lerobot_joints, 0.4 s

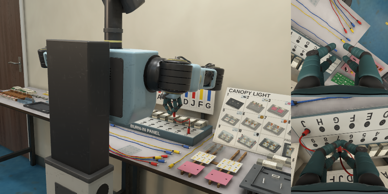R joints 83 7 -88 73 72 -82 -19, 550 28 138, 23 3 -97, 9 99 5, 0, tips 19 -2 131, 19 8 132, -19 9 132, -19 -7 131. L joints 90 79 -80 110 105 -105 -22, 385 347 236, -17 -11 -98, -57 82 0, 16, tips 19 16 131, 19 -16 131, -19 -16 131, -19 16 131. Torso joints 705. Base. Camera -637 -619 504, 80 56 -22, 58 -82 3
{"right_j1.pos": 83.2, "right_j2.pos": 7.5, "right_j3.pos": -87.9, "right_j4.pos": 72.5, "right_j5.pos": 71.9, "right_j6.pos": -81.9, "right_j7.pos": -18.7, "right_grip.pos": 0, "right_thumb_x.pos": 18.6, "right_thumb_y.pos": -1.5, "right_thumb_z.pos": 131.1, "right_index_x.pos": 18.6, "right_index_y.pos": 7.6, "right_index_z.pos": 132.3, "right_middle_x.pos": -18.6, "right_middle_y.pos": 9.4, "right_middle_z.pos": 131.7, "right_ring_x.pos": -18.6, "right_ring_y.pos": -6.7, "right_ring_z.pos": 131.3, "left_j1.pos": 90.4, "left_j2.pos": 79.2, "left_j3.pos": -79.9, "left_j4.pos": 109.7, "left_j5.pos": 104.7, "left_j6.pos": -104.8, "left_j7.pos": -22.2, "left_grip.pos": 14, "left_thumb_x.pos": 18.6, "left_thumb_y.pos": 16.1, "left_thumb_z.pos": 131.3, "left_index_x.pos": 18.6, "left_index_y.pos": -16.0, "left_index_z.pos": 131.3, "left_middle_x.pos": -18.6, "left_middle_y.pos": -16.1, "left_middle_z.pos": 131.0, "left_ring_x.pos": -18.6, "left_ring_y.pos": 16.1, "left_ring_z.pos": 131.1, "t1.pos": 704.8, "forward.pos": 0.0, "left.pos": 0.0, "turn_left.pos": 0.0}

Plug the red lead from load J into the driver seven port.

{"right_j1.pos": 79.7, "right_j2.pos": 5.1, "right_j3.pos": -89.0, "right_j4.pos": 64.8, "right_j5.pos": 70.2, "right_j6.pos": -77.2, "right_j7.pos": -23.0, "right_grip.pos": 0, "right_thumb_x.pos": 18.6, "right_thumb_y.pos": 23.5, "right_thumb_z.pos": 113.9, "right_index_x.pos": 18.6, "right_index_y.pos": -31.1, "right_index_z.pos": 103.5, "right_middle_x.pos": -18.6, "right_middle_y.pos": -27.4, "right_middle_z.pos": 104.9, "right_ring_x.pos": -18.6, "right_ring_y.pos": 29.3, "right_ring_z.pos": 104.7, "left_j1.pos": 90.4, "left_j2.pos": 79.2, "left_j3.pos": -79.9, "left_j4.pos": 109.8, "left_j5.pos": 104.7, "left_j6.pos": -104.8, "left_j7.pos": -22.2, "left_grip.pos": 14, "left_thumb_x.pos": 18.5, "left_thumb_y.pos": 16.2, "left_thumb_z.pos": 131.7, "left_index_x.pos": 18.6, "left_index_y.pos": -15.7, "left_index_z.pos": 131.4, "left_middle_x.pos": -18.6, "left_middle_y.pos": -16.7, "left_middle_z.pos": 131.2, "left_ring_x.pos": -18.6, "left_ring_y.pos": 16.6, "left_ring_z.pos": 130.8, "t1.pos": 704.8, "forward.pos": -0.1, "left.pos": 0.0, "turn_left.pos": 0.0}
